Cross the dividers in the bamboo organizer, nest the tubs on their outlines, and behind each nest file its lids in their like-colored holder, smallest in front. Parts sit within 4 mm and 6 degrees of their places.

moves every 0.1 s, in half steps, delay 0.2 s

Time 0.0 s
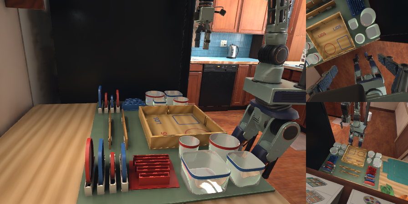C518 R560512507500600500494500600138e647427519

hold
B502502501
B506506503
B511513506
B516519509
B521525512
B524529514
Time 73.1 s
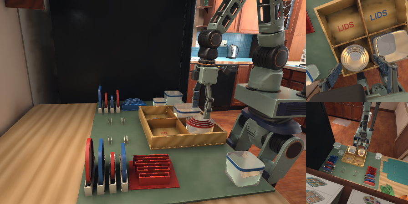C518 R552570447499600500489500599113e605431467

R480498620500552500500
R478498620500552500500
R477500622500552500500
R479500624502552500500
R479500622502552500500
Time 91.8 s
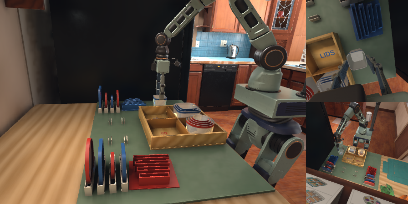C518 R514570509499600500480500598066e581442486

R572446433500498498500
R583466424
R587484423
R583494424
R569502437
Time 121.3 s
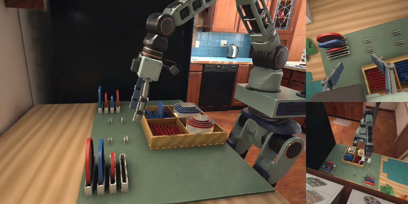C518 R486560398475597495480500598103e572459441

R466530409
R476538438
R486542470498500502500
R495542491
R498526500
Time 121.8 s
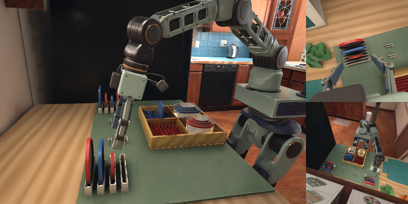C518 R478568374475597496480499598103e564483428

hold
hold
R500500500
R500504500500500500482
R498516500
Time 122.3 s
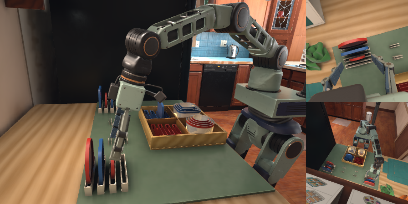C518 R477572373475597495480500598103e564483427

R496534499
R494546499498498502500
R494550497
R494542497
R496534499
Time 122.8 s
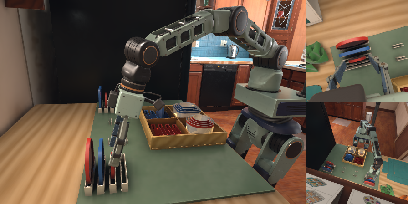C518 R476581373474596494480500598085e562488427

R496518499
hold
R500500500
hold
R500500500500500500480
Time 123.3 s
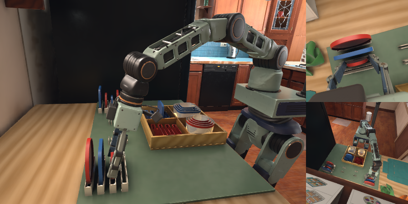C518 R476586373474596494480500598085e562491426

hold
hold
hold
hold
hold
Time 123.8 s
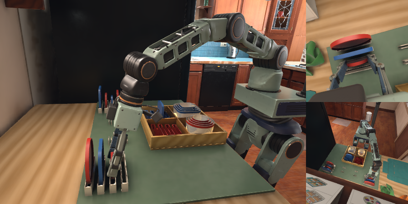C518 R476586373474596494480500598073e562491426

R500496500
R500478500
R500458502
R505448507
R514448516
R535454541
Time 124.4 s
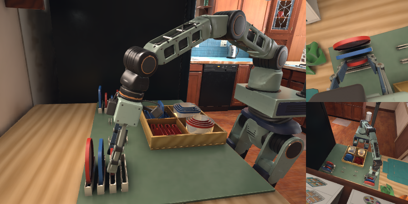C518 R476580373474596494480500598073e563486427

R556464566e536392545
R571476584e543390554
R578488591502500498500e547404553
R582496596
R584500598
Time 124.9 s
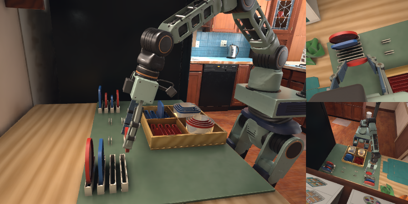C518 R489570388473596493480501598073e573459439

R582502598
R580502598
R580504596502500498500
R582506596
R577510589
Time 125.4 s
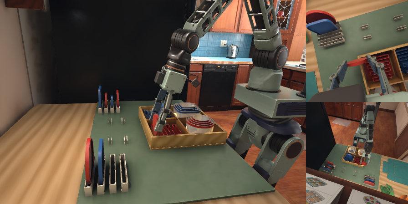C518 R511570415472596494480500598073e588441453

R570516582
R548522559
R528524534502500498490
R512516514
hold
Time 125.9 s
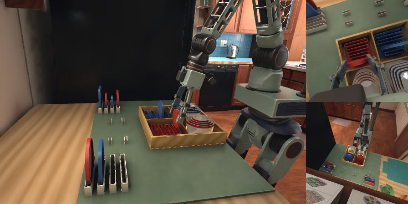C518 R529573435472596494479500598073e596435460

R500500500
hold
hold
hold
R496504499
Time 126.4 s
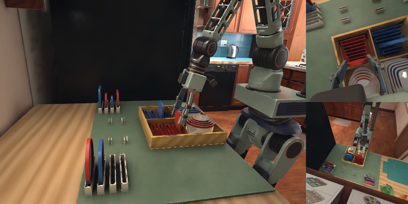C518 R530575436473596495479499598073e596436460

R492506499
R494510499498500502500
R498514498
R500524500
R498530500
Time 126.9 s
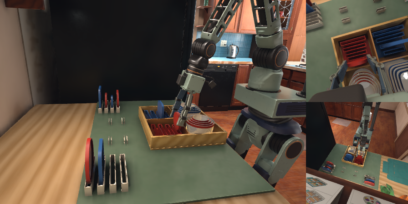C518 R529578436472596494479500598073e593437459

R498528500
R498522500
hold
R500504500
hold
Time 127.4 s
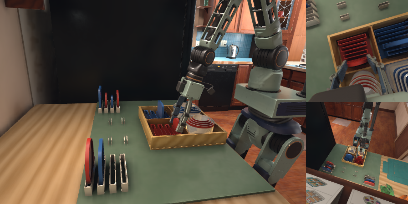C518 R528583436472596494479500598073e589440456

hold
R500504500500500498540
R500504500500500498540
R500504500500500500540
R500500500500500500535
hold
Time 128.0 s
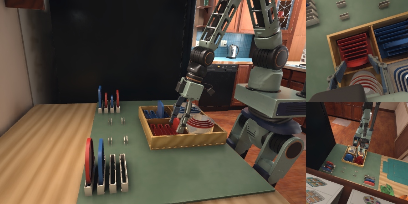C518 R528583436473596494479500598095e589440456

hold
hold
hold
R500488500
R498470500
R491452491500500502500
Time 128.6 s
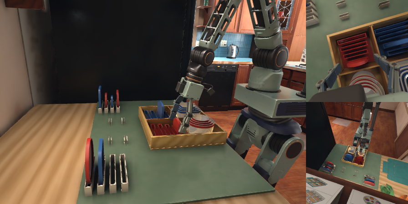C518 R528583436473596494479500598118e589439457

R477438475
R460440454
R440452433500500502500
R426468419499500504500
R421480413
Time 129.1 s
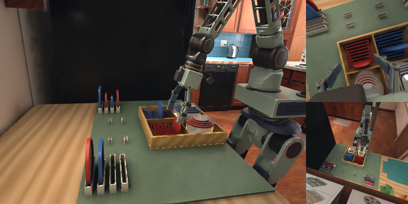C518 R522569429472596494480500598118e594437458

R419492412499500504500
R417498410
R419500410497500506500
R419500410497500506500
R419500412499500506500
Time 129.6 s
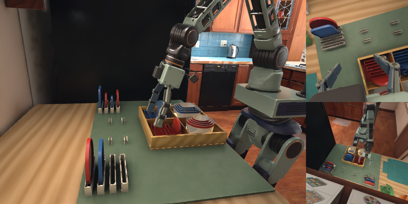C518 R500565405470595494480500598118e581449445

R419500412499500506500
R421500415497500506500
R424500419497500506500
R437500431497500506500
R454500451
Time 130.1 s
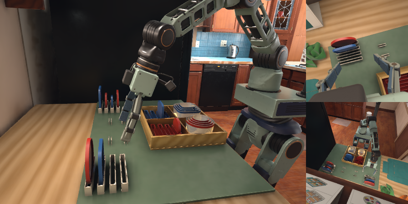C518 R478565381467594494480499598118e568472432

R472498472497500504500
R487500488
hold
hold
hold
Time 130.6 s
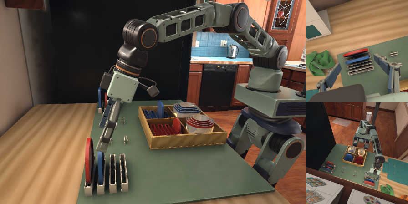C518 R469565372465593493480500598118e564484428

R496522499
R492544499
R492558499
R492558499
R494552499
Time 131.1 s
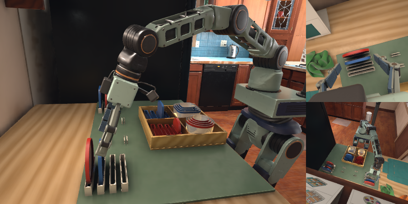C518 R468573372465593493480500598118e562488427

R494542497
R496524499
R498508500
R500500500
hold
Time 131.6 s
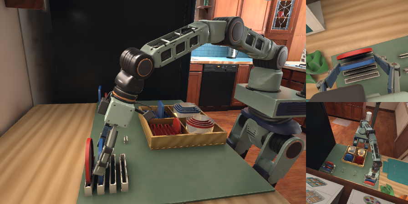C518 R467582371465593493480500598118e561494426

R500500500500500500481
hold
hold
hold
hold
hold
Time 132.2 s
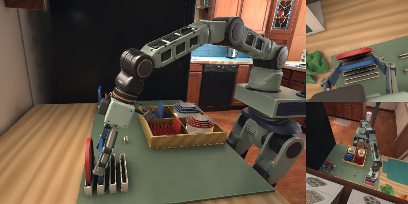C518 R467582371465593493480500598106e561494426

R500496500
R500478500500500500490
R500458500
R503448506
R507446519
R518454547
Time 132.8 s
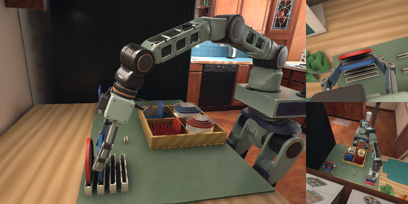C518 R467576371465593493480500598106e562489427

R530464577
R537476600
R541486611
R545496615
R545500615
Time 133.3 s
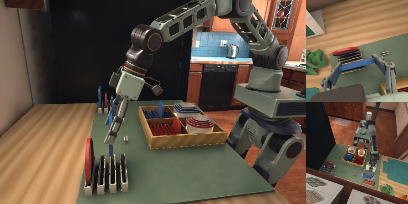C518 R474566390464593492480500598106e569464439

R543500613502500498500
R543500613
R543502613
R543502613
R541500613
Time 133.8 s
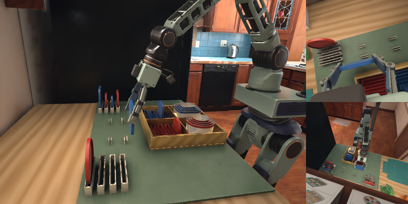C518 R486566421464593492480500598106e578447456

R541500613
R543502613
R543506613500500500500
R540510606
R535516596
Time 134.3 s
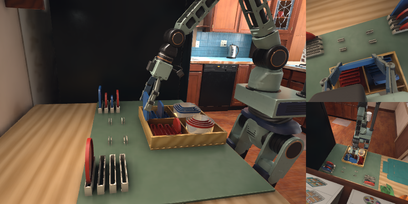C518 R498566452464593493480500598106e586439474

R525522570
R515522540
R506516517
hold
R500500500
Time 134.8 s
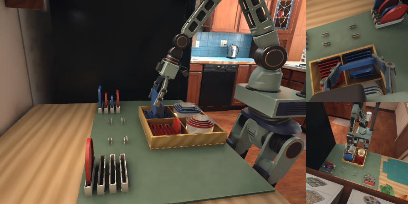C518 R505571471464593492480500598106e587438484

hold
hold
R500506500
R500514500
R500524500
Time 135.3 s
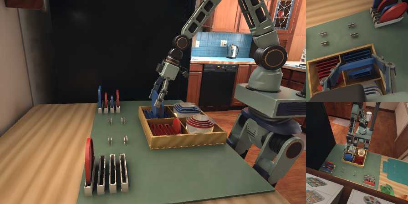C518 R505571472464593493480500598106e587439483

R498530500
R500530500
R500524500
R500514500
hold
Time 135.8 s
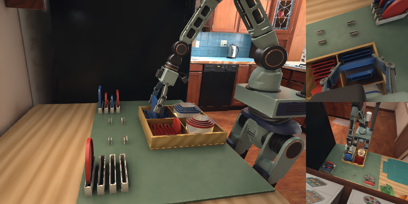C518 R505579472464593493480500598106e581442483

R500500500
hold
R500500500498500500526
hold
R500500500500500500500
hold
